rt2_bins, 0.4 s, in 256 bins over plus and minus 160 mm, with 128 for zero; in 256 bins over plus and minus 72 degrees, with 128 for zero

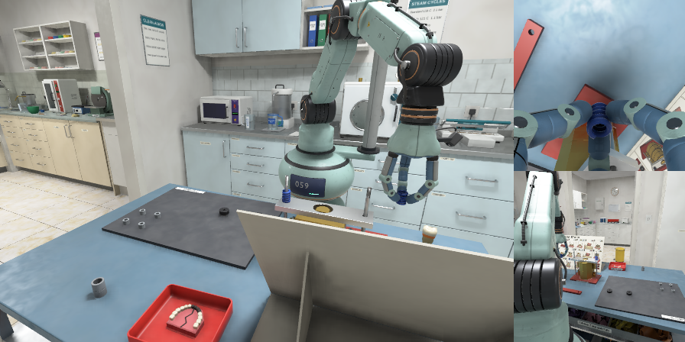R 492 295 1038, 0 0 -100, 100 5 0, 14, tips 0 -15 146, 13 7 146, -13 8 146. Base. Camera 1071 222 1262, -86 -39 -32, -41 91 0

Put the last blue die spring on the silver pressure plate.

0 162 92 179 128 128 119 255 128 128 128 128 128 128 128 128 128 128 128 128
